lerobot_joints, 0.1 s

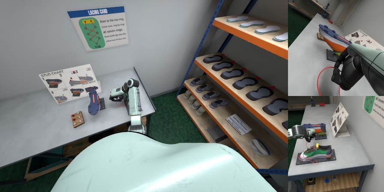R joints 23 23 89 49 -100 -67, 625 -46 99, 8 19 -98, 51 84 20, 0, tips 22 48 128, 26 66 131, 8 54 78, -13 51 69. Torso joints 712. Base. Camera 94 -35 822, 51 -28 -81, -48 -88 0
{"j1.pos": 22.8, "j2.pos": 22.6, "j3.pos": 89.4, "j4.pos": 49.0, "j5.pos": -99.6, "j6.pos": -66.8, "grip.pos": 0, "thumb_x.pos": 22.2, "thumb_y.pos": 48.0, "thumb_z.pos": 128.5, "index_x.pos": 25.7, "index_y.pos": 65.8, "index_z.pos": 131.0, "middle_x.pos": 8.0, "middle_y.pos": 53.7, "middle_z.pos": 77.9, "ring_x.pos": -13.3, "ring_y.pos": 51.0, "ring_z.pos": 69.3, "t1.pos": 711.5, "forward.pos": 0.0, "left.pos": 0.0, "turn_left.pos": 0.0}

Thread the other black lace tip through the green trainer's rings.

{"j1.pos": 27.0, "j2.pos": 17.5, "j3.pos": 96.8, "j4.pos": 54.3, "j5.pos": -94.4, "j6.pos": -57.1, "grip.pos": 0, "thumb_x.pos": 25.2, "thumb_y.pos": 67.4, "thumb_z.pos": 116.0, "index_x.pos": 28.6, "index_y.pos": 46.2, "index_z.pos": 117.5, "middle_x.pos": 8.0, "middle_y.pos": 53.7, "middle_z.pos": 77.3, "ring_x.pos": -13.4, "ring_y.pos": 51.0, "ring_z.pos": 69.2, "t1.pos": 711.5, "forward.pos": 0.0, "left.pos": 0.0, "turn_left.pos": 0.0}
